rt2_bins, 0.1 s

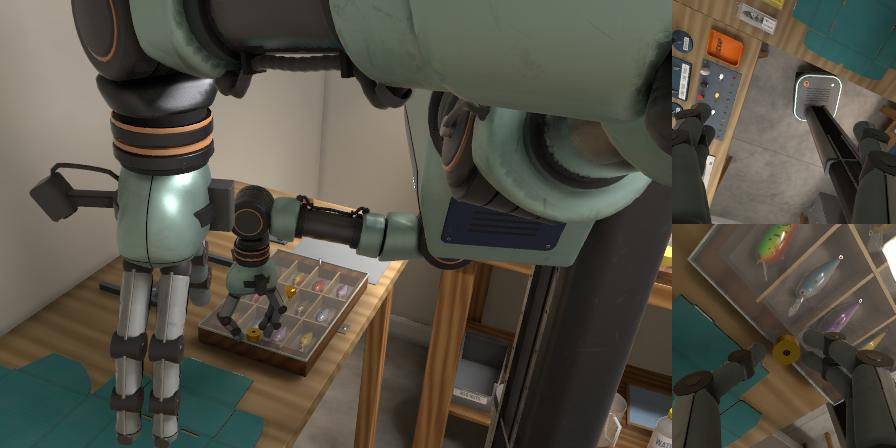R 342 -230 55, -1 0 -100, -85 -53 1, 33, tips 0 -25 145, 12 25 147, -12 25 147. L 314 327 460, 0 0 -100, 0 -100 0, 126, tips 0 75 145, 12 -74 147, -12 -74 147. Base. Camera 204 697 763, 0 -89 -46, -100 -4 7

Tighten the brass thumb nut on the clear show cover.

0 128 128 128 128 128 171 188 128 128 128 128 128 128 128 128 128 128 128 128 128 128 128 0 128 128 128 128 128 128 128 128 128 128 128 128
